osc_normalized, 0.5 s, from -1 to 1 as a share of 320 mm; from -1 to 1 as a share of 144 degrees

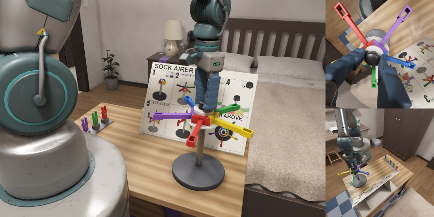R 445 -81 252, 0 0 -100, 52 85 0, 40. Camera -121 -410 543, 69 58 -44, 65 -76 1

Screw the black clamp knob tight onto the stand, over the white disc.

[-0.059, -0.009, 0.000, 0.003, -0.001, 0.439, 0.12]
